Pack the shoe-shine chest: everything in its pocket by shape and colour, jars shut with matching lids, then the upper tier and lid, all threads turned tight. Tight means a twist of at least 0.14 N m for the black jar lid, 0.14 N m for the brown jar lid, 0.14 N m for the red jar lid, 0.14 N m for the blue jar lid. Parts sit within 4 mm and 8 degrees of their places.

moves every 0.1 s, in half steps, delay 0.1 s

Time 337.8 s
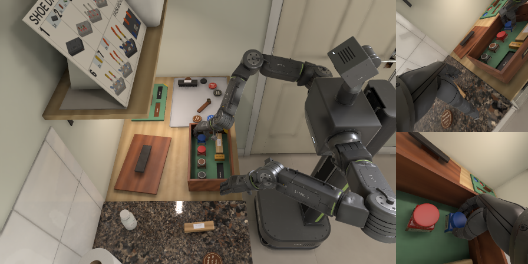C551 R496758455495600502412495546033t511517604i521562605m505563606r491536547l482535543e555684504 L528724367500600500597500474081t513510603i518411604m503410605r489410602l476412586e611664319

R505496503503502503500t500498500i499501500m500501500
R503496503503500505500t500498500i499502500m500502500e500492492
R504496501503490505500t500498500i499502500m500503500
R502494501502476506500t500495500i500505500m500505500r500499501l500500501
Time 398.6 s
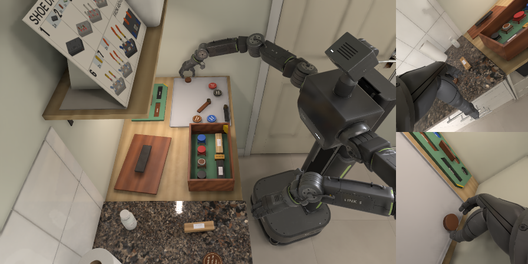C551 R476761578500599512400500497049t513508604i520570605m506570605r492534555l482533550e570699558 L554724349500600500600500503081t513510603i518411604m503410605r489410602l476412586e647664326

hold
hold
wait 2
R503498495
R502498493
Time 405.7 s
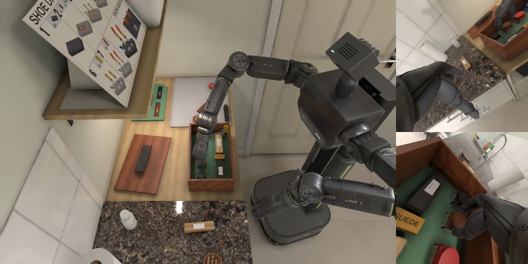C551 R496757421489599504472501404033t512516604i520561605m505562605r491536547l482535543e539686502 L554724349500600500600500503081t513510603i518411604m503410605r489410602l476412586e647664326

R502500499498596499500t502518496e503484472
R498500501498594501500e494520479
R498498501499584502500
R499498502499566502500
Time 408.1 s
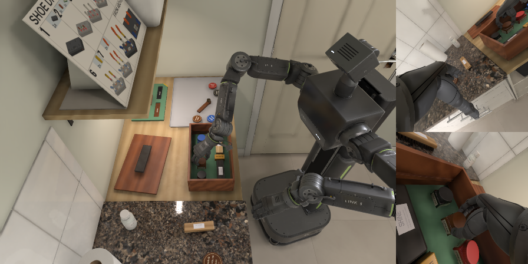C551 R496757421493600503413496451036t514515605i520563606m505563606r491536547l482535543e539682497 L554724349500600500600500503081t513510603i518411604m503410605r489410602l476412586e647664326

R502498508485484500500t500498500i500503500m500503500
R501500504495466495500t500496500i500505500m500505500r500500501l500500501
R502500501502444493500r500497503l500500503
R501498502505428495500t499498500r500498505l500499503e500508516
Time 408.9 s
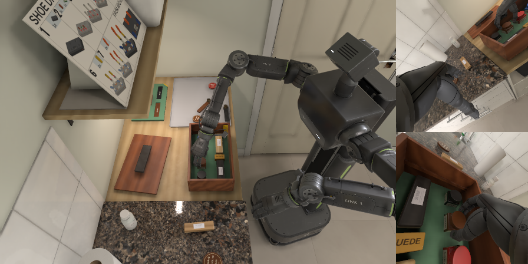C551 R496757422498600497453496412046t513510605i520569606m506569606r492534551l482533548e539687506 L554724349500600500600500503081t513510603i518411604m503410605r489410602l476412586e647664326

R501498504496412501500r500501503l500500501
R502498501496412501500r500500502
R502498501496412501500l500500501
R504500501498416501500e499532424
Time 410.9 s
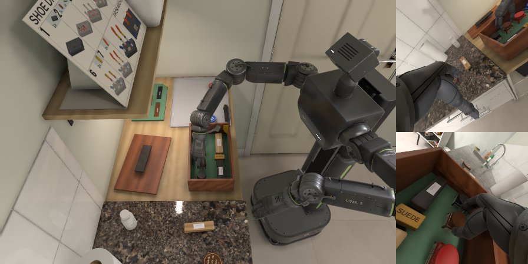C551 R496757421499600497481496402032t513517604i521562605m505562606r492533551l483533546e538698506 L554724349500600500600500503081t513510603i518411604m503410605r489410602l476412586e647664326

R505500505498590501500t501517496m500490497r500500498e510406475
R505500505498586499500t500516496i498491498m500491497r500500498l500501498e507448478
R503500503498588499500t500515496r500501498
R501500504498592501500t501514497
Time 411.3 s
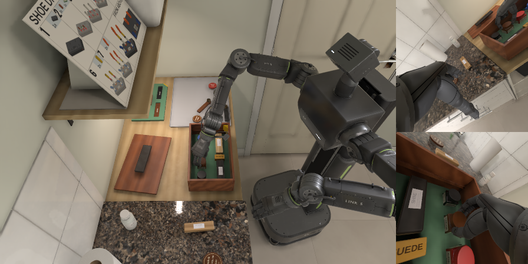C551 R496757421498600497435496424033t513517604i520563605m505563605r492533549l482534544e540683504 L554724349500600500600500503081t513510603i518411604m503410605r489410602l476412586e647664326

R501498504499594502500t501516496i498490498m500489497l500501499
R501500502499596502500t501519495i498489498m500489497r500501499
R501500502501596502500t501520495e498510436
R501500502500594500500m500489497e501506425
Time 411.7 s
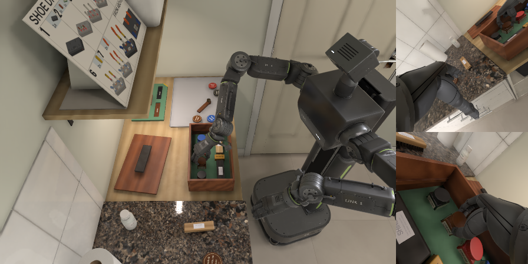C551 R496757421495600498406495468033t513517604i520562605m505562605r492535548l482535543e539683498 L554724349500600500600500503081t513510603i518411604m503410605r489410602l476412586e647664326

R503500503500580500500r499501499e505496424
R503500503500562500500
R503500503501538502500
Rt500513497i499493499m500493498r500501500
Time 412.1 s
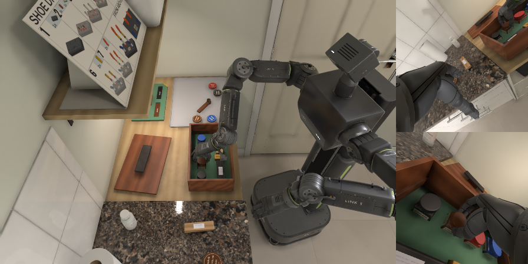C551 R496757421495600500401495511033t513517604i520562605m505562605r491535547l482535543e540682487 L554724349500600500600500503081t513510603i518411604m503410605r489410602l476412586e647664326

Rt500514497m500492498
R503500503500502500500t500516497i499492499
Rt501518496i499491498m500490497
Rt501519495i498490498
R501500504501500502500t500510498i499495499m500495499
R503498503501500504500t500499500i500501500m500500501
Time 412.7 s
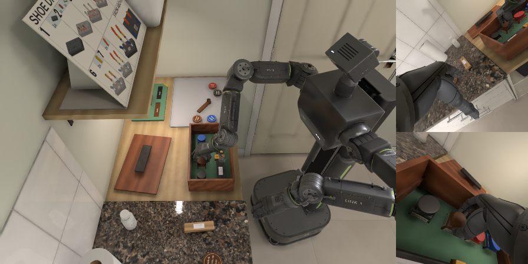C551 R496757421495600500401495516033t512517604i520562605m505562605r491536547l482535543e540683485 L554724349500600500600500503081t513510603i518411604m503410605r489410602l476412586e647664326

R503498503502500506500t500499500m500501500
R503496503502500508500t500498500i500502500m500502500
R503488503502492508500t500498500i500502500m500502499
R502470501500478506500t500497500i500503500m500503500
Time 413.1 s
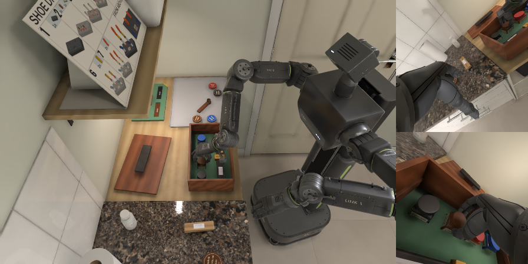C551 R496757422492600501402492516037t513515604i521564605m505564606r491536547l482535543e540682485 L554724349500600500600500503081t513510603i518411604m503410605r489410602l476412586e647664326

R501464502499456502500t500496500i499505500m500504500r500498502l500499503
R501472504498434501500m500503500r500498503e500478562
R502490506500418500500i500502500r500498505l500498505e499488568
R502504506500410500500l500499503e500498570
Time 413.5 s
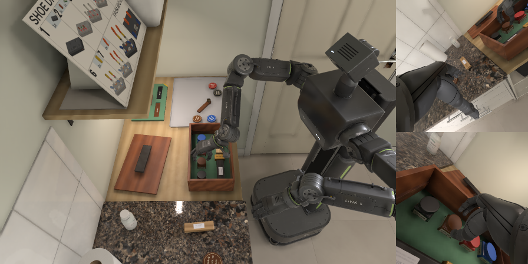C551 R496753421490599499401490496045t512511604i520568605m505568606r492535549l482534545e540679491 L554724349500600500600500503081t513510603i518411604m503410605r489410602l476412586e647664326

R501512504500406500500e497518569
R501516504500406500500r500500502l501500501e496532565
R501518504501408498500l501500501e497534550
R499516504503412495500r500500502l501500501e495534528
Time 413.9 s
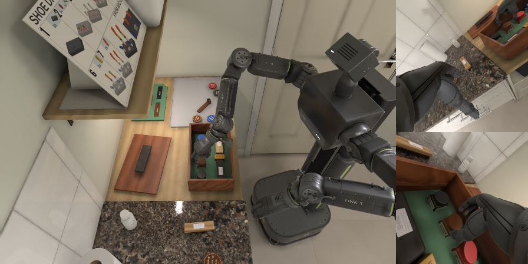C551 R496754421492600495416491446046t512510604i520569605m505569606r492534552l482533548e540680502 L554724349500600500600500503081t513510603i518411604m503410605r489410602l476412586e647664326

R497512503505416495500r500500502l500500501e492550518
R496504499503414495500l500500502e491574515
R498502501501410498500
R501500502498406499500r500500501
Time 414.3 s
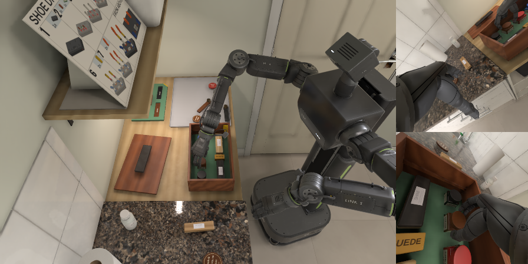C551 R496757422497600496452496413046t512510604i520569605m505569606r492534555l482533549e539688507 L554724349500600500600500503081t513510603i518411604m503410605r489410602l476412586e647663326

R501498504496404501500
R502498501496404501500
R502498501498408501500
R504500499498422501500
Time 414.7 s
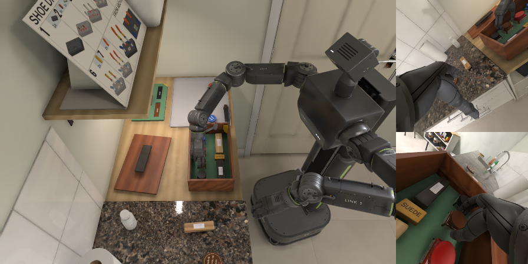C551 R495757422500600496504496400046t512510604i520569605m505569606r492534556l482533550e538702504 L554724349500600500600500503081t513510603i518411604m503410605r489410602l476412586e647664326

R504500501498442501500t500504500i499496500m500496500
R504502501498466501500t500505500i499495500m500495500
R503500503500484500500t500505500i500495500m500494500
R503500503t500504500i500495500m500494500
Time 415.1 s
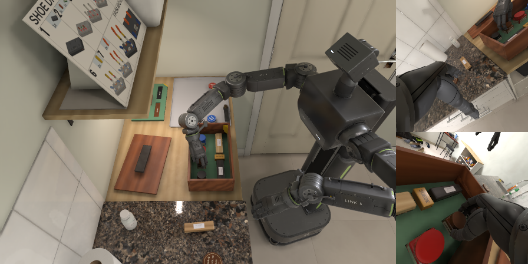C551 R496757421502600495540494409041t513513604i520566606m505566606r492534556l482533550e538706493 L554724349500600500600500503081t513510603i518411604m503410605r489410602l476412586e647664326

Rt500504500i500495500m500499500
Rt500501500i500499500m500498499
R501502504500506500500t501509499i499496499m500495498r500500498l500500499e498494501
R501502504500518500500t501515497i499493498m500492497l501500498
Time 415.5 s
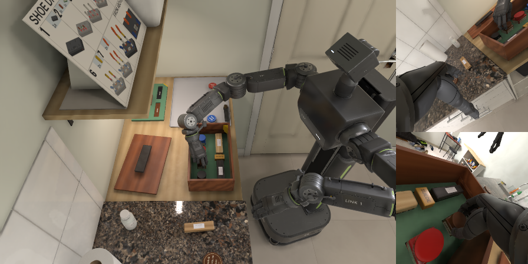C551 R496757421503600495542494409036t513515605i520563606m505564606r492534556l482533550e538706491 L554724349500600500600500503081t513510603i518411604m503410605r489410602l476412586e647664326

R501500504501536502500t501514497m500492498r500500497
R503500503500560500500t501514497i499492499m500492498l501500498
R503500503500578500500t501516496i499491498m500491497r500500498l500500498
R503500505500590500500t502518495i499490498m500490497r500500498l500500498e502454570
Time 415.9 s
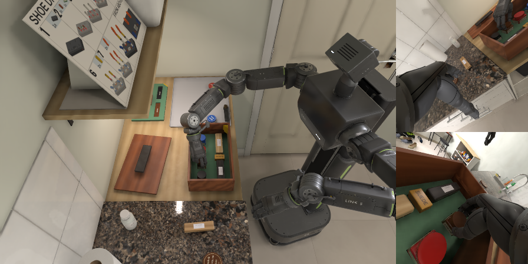C551 R496757421501600496526495404033t513517604i520563605m505563605r492534553l483533548e538705497 L554724349500600500600500503081t513510603i518411604m503410605r489410602l476412586e647664326

R503498503498594501500i499489498m500489497r500500498l500500498
R503498503498594501500r500500498
R505498503496592501500t501517496r500500498l500501498
R505500505498590501500e508414482
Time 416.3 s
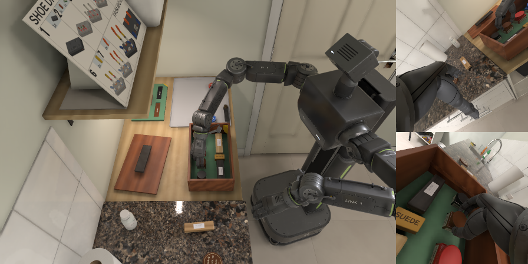C551 R496758421499600497474496404032t513518604i521563605m505562605r492534551l482533546e539695507 L554724349500600500600500503081t513510603i518411604m503410605r489410602l476412586e648664326

R505500505498590499500r500501498l500501498
R505500503498592499500
R501500502498594501500
R501498502499594502500
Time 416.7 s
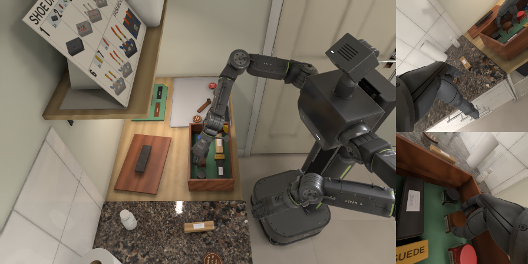C551 R496758422497600497429496429032t513518604i521563605m505563605r492534549l482534544e539683504 L554724349500600500600500503081t513510603i518411604m503410605r489410602l476412586e647664326

R501498502499596502500m500490497r500501499l500501499e497504441
R501500502499596502500
R501500502501592502500
R502500501500578500500e504500429
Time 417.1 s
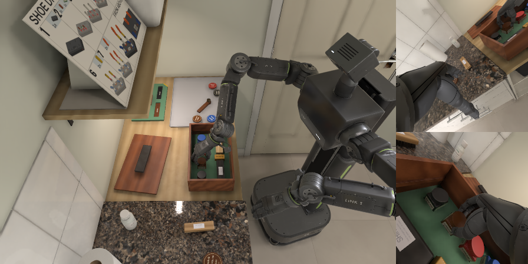C551 R496757422495600498403495476033t513517604i521562605m505562605r492535548l482535543e539683496 L554724349500600500600500503081t513510603i518411604m503410605r489410602l476412586e647664326

R502500501500560500500
R501500504500536500500t500516496i498492498m500492498r499501499
Rt500512498i498494499m500494499
hold
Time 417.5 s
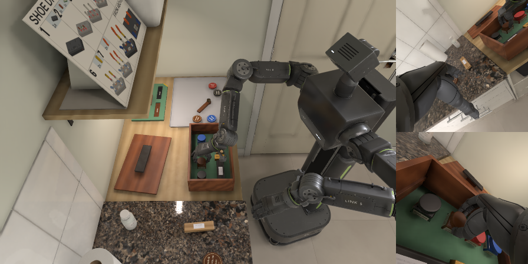C551 R496758421495600500401495514033t513517604i521562605m505562605r492535547l482535543e540684486 L554724349500600500600500503081t513510603i518411604m503410605r489410602l476412586e647663326

Rt501514497i499493499m500493498
Rt501516497i499492499m500492498
Rt501517496i499491499
R503498503501500502500t500508498i499496499m500496499
R503496503502500506500t500499500i499500500m500501500
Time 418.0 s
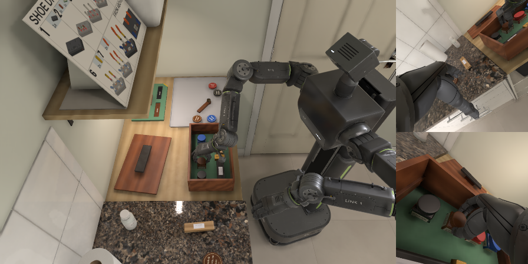C551 R496757421495600500401495516033t513517604i520563605m505562605r491536547l482535543e540684485 L554724349500600500600500503081t513510603i518411604m503410605r489410602l476412586e647663326

R503496503502500508500i500501500
R502496501502500508500t500498500i500502500m500502500
R502486501500490508500t500498500i500503500m500502500
R502470501499476504500t500497500i500504500m500503500
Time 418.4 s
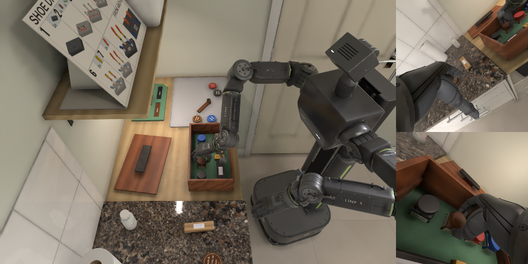C551 R496757422491600502402491516038t513514604i520565605m505564605r491536547l482535543e540683485 L554724349500600500600500503081t513510603i518411604m503410605r489410602l476412586e647663326

R501466504499454502500t500496500i500504500m500504500r500500501l500499501e501474545
R502476506500432500500i500502500r500498505l500498504e500480564
R502492506500416500500r500499504l500499503e500490570
R502504506500410500500r500499506l501498503e499500568
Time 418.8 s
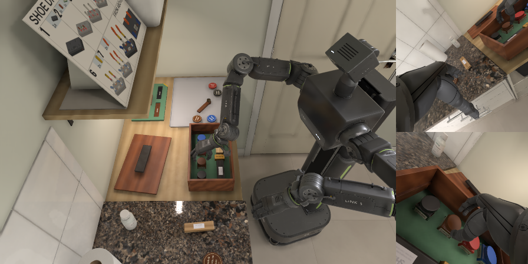C551 R496753422490599499401490489045t513511604i520568605m505568606r491535549l481534545e540680491 L554724349500600500600500503081t513510603i518411604m503410605r489410602l476412586e647664326

R501512504498406501500l501499503
R501516504500406500500r500499504l501499503e497526561
R501518504501408498500r500500502e497530546
R499516502505414495500e497532528
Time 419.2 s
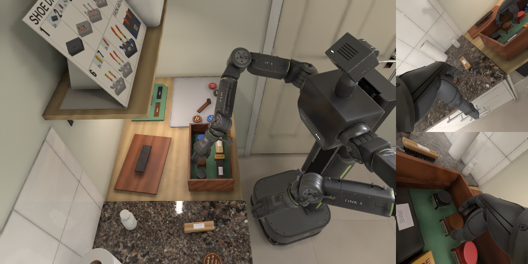C551 R496755422492600495421491439046t513510604i520568605m505568605r491534554l482532549e540680502 L554724349500600500600500503081t513510603i518411604m503410605r489410602l476412586e647664326

R496512501505416495500r500500501l500500501e492556518
R498504499503414495500e492578518
R498500501499408498500
R501498502498406499500
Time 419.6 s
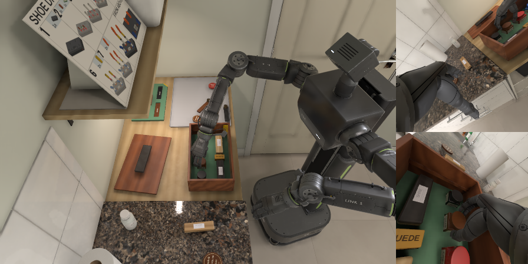C551 R496757422498600497459496409046t513510604i520568605m505568605r491534555l482532550e539688507 L554724349500600500600500503081t513510603i518411604m503410605r489410602l476412586e647664326

R501498504498404501500
R503498503498404501500
R504500501498410501500
R504500501498424501500
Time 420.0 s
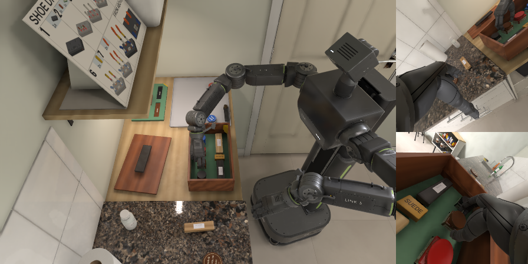C551 R495757422501600496512496401046t513510604i520568605m505568605r491534556l482532550e538702503 L554724349500600500600500503081t513510603i518411604m503410605r489410602l476412586e647664326

R504500501498444501500t500505500i500495500m500495500
R504502501498468501500
Rt500505500i500495500m500495500
R503502503500496500500t500504500i500499500m500495500
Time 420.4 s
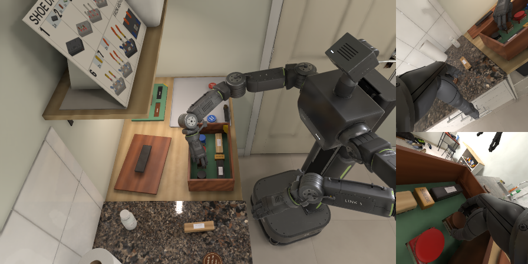C551 R496757421503600495541494409038t513514604i520565605m505565606r491534556l482532550e538706492 L554724349500600500600500503081t513510603i518411604m503410605r489410602l476412586e647664326

Rt500504500m500499500
Rt500501500i500498500m500498499
R501500504500506500500t500508499i499494499m500494498r500500499l500501499e498496501
R501500504500520500500t501515497i499489498m500490497r500500497l501501498e497490521
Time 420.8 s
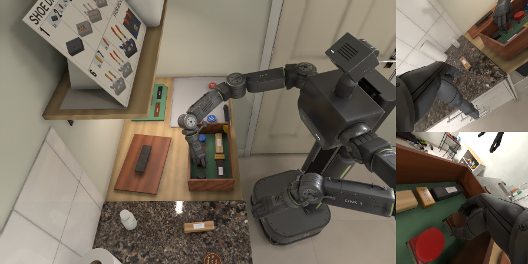C551 R496757421503600495542495409036t513516604i520564605m505564605r491534556l482532550e538707491 L554724349500600500600500503081t513510603i518411604m503410605r489410602l476412586e647664326

R501500504500538500500t501520496i499489498m500489497
R501500504501562502500t502519495l501501498
R501500504500580500500t502520495i498488498m500488497r500500498l501500498
R503498503500590500500r500500498l500500498
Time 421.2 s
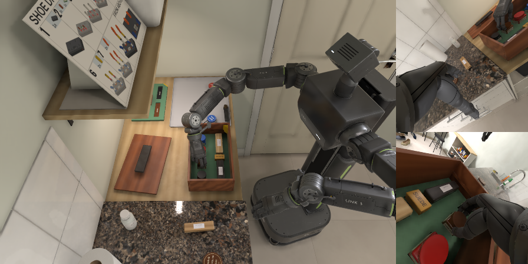C551 R496758421501600496519496402033t513517604i521563605m505563605r491534553l482534547e538705498 L554724349500600500600500503081t513510603i518411604m503410605r489410602l476412586e647664326

R503498503498594501500r500500498l500500498e504434547
R503500503498594501500
R505500503496592501500t501518495r500500498l500500498
R505500505498590501500e508416483
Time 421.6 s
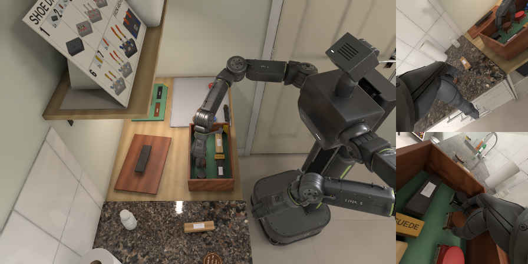C551 R496758421499600497466496406033t514517604i520563605m505562605r492534551l482534545e539695507 L554724349500600500600500503081t513510603i518411604m503410605r489410602l476412586e647664326

R505500505498590499500t500517496i498489498m500490497r500501498l500501498
R503500503498592499500r500501498
R501500504498594501500t501516496
R501500504499594502500i499489498r500501499
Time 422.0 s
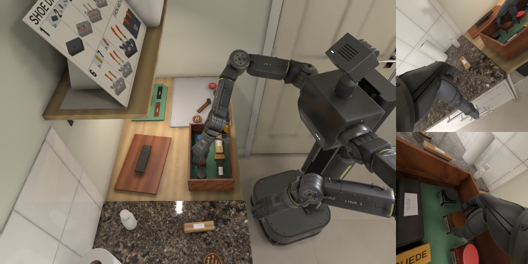C551 R496758421497600497424496435033t513517604i520563605m505563605r492535548l482534543e539684504 L554724349500600500600500503081t513510603i518411604m503410605r489410602l476412586e647664326

R501500502499596502500e497504441
R502500501501596502500
R502500501501592502500t502518496r500501499
R503500503500578500500e504502429
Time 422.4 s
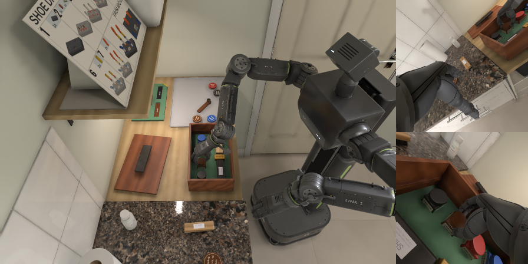C551 R496758421495600499401495484033t511517604i521562605m506562605r492535548l482535543e539684495 L554724349500600500600500503081t513510603i518411604m503410605r489410602l476412586e647663326

R501500504500558500500
R502500506500534500500t507518496i498492498l500501500
hold
Rt509517497m498491498
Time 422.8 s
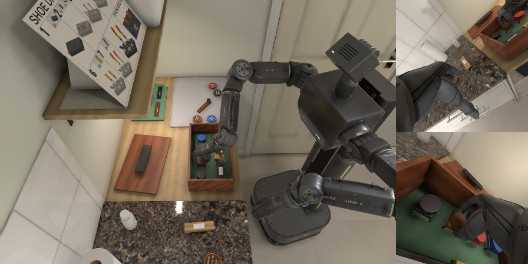C551 R496758421495600500401495515033t509516604i521561605m506562605r492536547l482535543e539684486 L554724349500600500600500503081t513510603i518411604m503410605r489410602l476412586e647663326

Rt510517496m498491497
Rt510518496
Rt508516497i498493499m500492498
R501498502501502502500t503507499i499496499m500497499
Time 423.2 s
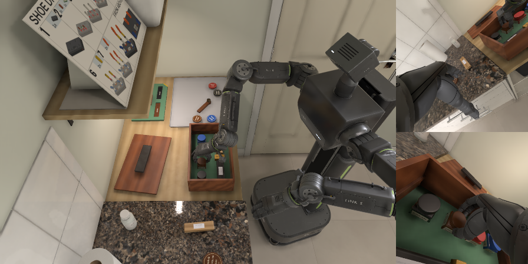C551 R496758422495600500401495516033t511516604i521562605m505561605r492536547l482535543e540684486 L554724349500600500600500503081t513510603i518411604m503410605r489410602l476412586e647663326

R502496501502502506500t499500500i500499500m501501500
R502496501502502508500t499499500i500501500m500502500
R502496501502500508500t499498500i500502500m500503500
R502484501500490508500t500498500i500502500m500503500
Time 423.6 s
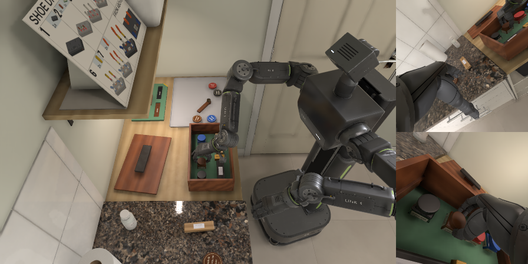C551 R496757422492600501402492516036t510514604i522563605m505563605r492536547l482535543e540684485 L554724349500600500600500503081t513510603i518411604m503410605r489410602l476412586e647663326

R503468503499478504500t500496500i500504500m500504500
R501466504499458502500t501496500i499505500m500504500r500499504l501498502e502470541
R501476504500438500500t502497500i499504500r500499503l500499502
R501488504500424500500t502499500i499502500r500498506l500499504
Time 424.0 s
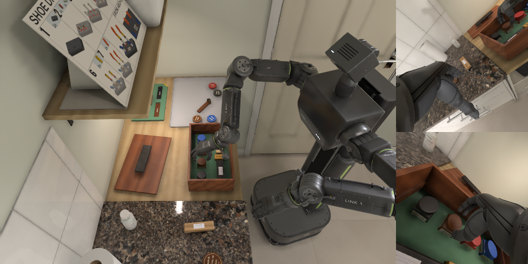C551 R496753421489599500401489501044t510511604i521568605m505568605r492535549l482534544e540681489 L554724349500600500600500503081t513510603i518411604m503410605r489410602l476412586e647663326

R503496503500418500500t502500500r500500503l500499502
R501502504500416500500r500500503l501498503e500504564
R501508504498416501500r500500502l501499503
R501518504501416496500l500500503e498520542
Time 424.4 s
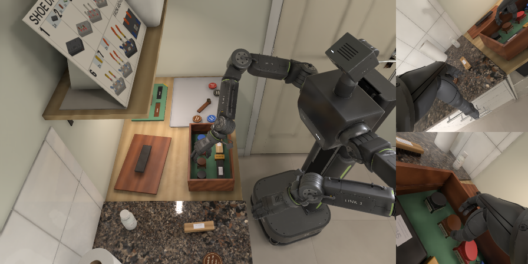C551 R496753422491599496411490456046t512510604i520568605m505568605r492535553l482533547e540680499 L554724349500600500600500503081t513510603i518411604m503410605r489410602l476412586e647664326

R501526504504418493500l500500502e495536528
R499522502504428493500r500500501e494540518
R498512501503440495500t500502500i499499500m500499500r500499501
R498504501500460500500t500507500i499493500m500493500
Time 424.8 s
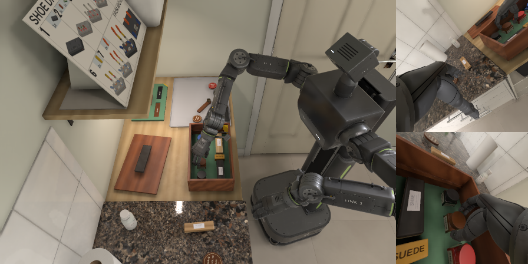C551 R496757422497600496439495421046t512510604i520568605m505568605r492534555l482533550e540684505 L554724349500600500600500503081t513510603i518411604m503410605r489410602l476412586e647664326

R501502502t500512500i500488500m500488500
Rt500506500i500493500m500493500
R503502503t501511498i499496499m500496498r500500499l500500499
Rt503528491i498488497m500490495r500500498l500500498
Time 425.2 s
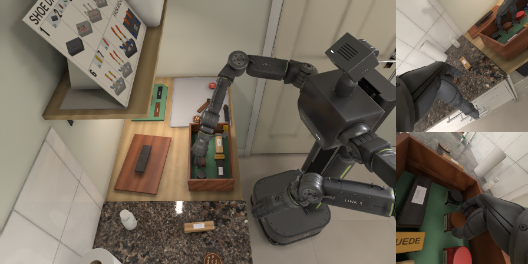C551 R496757421497600495449495414035t512515605i520563606m505562606r492533555l482533550e539687506 L554724349500600500600500503081t513510603i518411604m503410605r489410602l476412586e647664326

Rt505541481i498479493m499482491r500500497l501500498
Rt505539482l501501498
Rt505540481i497475492m500478492r500500498l501501498
R502498501500508500500r500500498
